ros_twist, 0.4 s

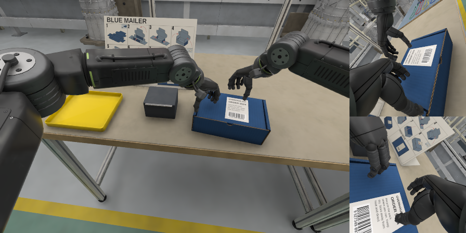R 603 -224 121, -5 -2 -100, 91 41 -6, 57, tips 12 10 105, 17 82 104, 3 78 106, -11 68 103, -23 70 92. L 556 -107 110, 4 -6 -100, -56 83 -7, 63, tips 12 3 104, 18 -73 105, 3 -73 105, -10 -71 102, -23 -74 92. Base. Head 0 45. Camera 139 -1 470, 71 0 -71, 0 -100 0

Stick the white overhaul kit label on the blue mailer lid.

right_twist: {linear: {x: -0.150, y: -0.178, z: 0.079}, angular: {x: 0.11, y: -0.18, z: 0.04}}
right_gripper: {position: 0.062}
right_thumb: {thumb_x: 0.000, thumb_y: 0.000, thumb_z: 0.000}
right_index: {index_x: 0.000, index_y: -0.014, index_z: 0.002}
right_middle: {middle_x: 0.000, middle_y: -0.018, middle_z: 0.002}
right_ring: {ring_x: 0.000, ring_y: 0.000, ring_z: 0.000}
right_little: {little_x: -0.001, little_y: 0.007, little_z: -0.003}
left_twist: {linear: {x: 0.031, y: 0.127, z: 0.102}, angular: {x: -0.06, y: -0.05, z: -0.04}}
left_gripper: {position: 0.062}
left_thumb: {thumb_x: 0.002, thumb_y: -0.017, thumb_z: 0.002}
left_index: {index_x: 0.000, index_y: 0.000, index_z: 0.000}
left_middle: {middle_x: 0.000, middle_y: 0.000, middle_z: 0.000}
left_ring: {ring_x: 0.000, ring_y: 0.000, ring_z: 0.000}
left_little: {little_x: -0.001, little_y: -0.004, little_z: -0.003}
cmd_vel: {linear: {x: 0.000, y: 0.000}, angular: {z: 0.000}}
head: {pan: 0.00, tilt: 0.00}
